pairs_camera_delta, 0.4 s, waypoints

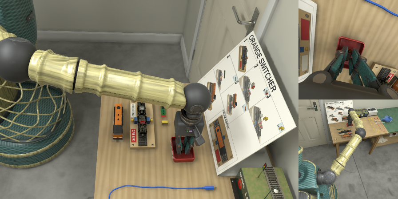R 111 151 1036, -7 67 74, -100 -1 -8, 15. Camera 1715, 7 -67 -74

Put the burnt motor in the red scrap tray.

position x=+0 y=+1 z=+2 rotation rx=+0.0 ry=+0.0 rz=+0.1 grip=+10
